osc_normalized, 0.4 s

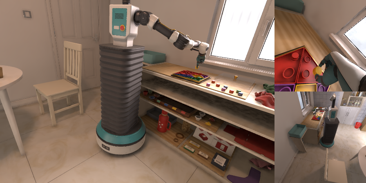R 435 -604 920, 2 0 -100, 99 10 2, 14, tips 14 27 124, 15 67 125, 7 45 65, -10 42 57, -22 42 52. Base. Camera -1127 -733 1215, 82 41 -40, 48 -88 7

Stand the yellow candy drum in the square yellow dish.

[-0.359, -0.169, -0.196, 0.000, 0.000, 0.044, 1.00, 0.000, 0.000, 0.000, 0.000, 0.000, 0.000, 0.000, 0.000, 0.000, 0.000, 0.000, 0.000, 0.000, 0.000, 0.000, 0.000, 0.000, 0.000]
